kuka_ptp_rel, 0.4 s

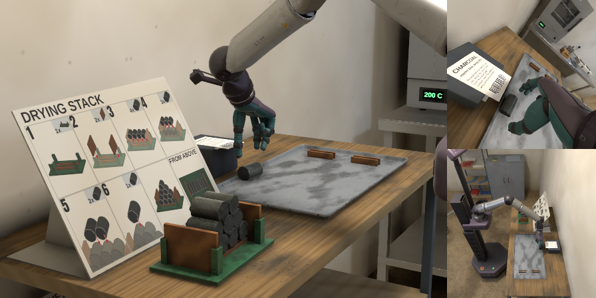R joints 7 64 -5 60 142 -58 -75, 668 -210 81, 0 1 -100, -5 -100 -1, 74, tips 15 2 124, 24 91 126, 6 91 125, -10 40 66, -22 39 59. Torso joints 760. Base. Camera -153 1231 502, 51 -82 -25, -85 -53 -1

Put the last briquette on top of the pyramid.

PTP_REL {A1 1.88, A2 1.94, A3 3.13, A4 -2.32, A5 -2.77, A6 -1.63, A7 1.48}
GRIP(74.1)
